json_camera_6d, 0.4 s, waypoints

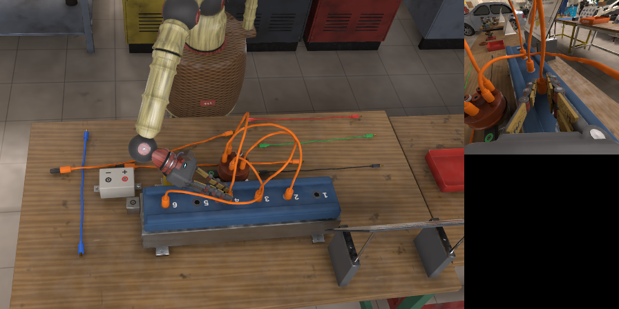R -22 116 1530, 84 48 24, -25 74 -62, 21. Base. Camera 2262, 11 -61 -78
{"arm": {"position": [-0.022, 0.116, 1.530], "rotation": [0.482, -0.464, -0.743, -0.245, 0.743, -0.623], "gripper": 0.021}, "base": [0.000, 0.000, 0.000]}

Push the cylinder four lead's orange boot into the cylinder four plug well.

{"arm": {"position": [-0.022, 0.124, 1.540], "rotation": [0.497, -0.454, -0.739, -0.248, 0.742, -0.623], "gripper": 0.000}, "base": [-0.001, 0.001, 0.000]}
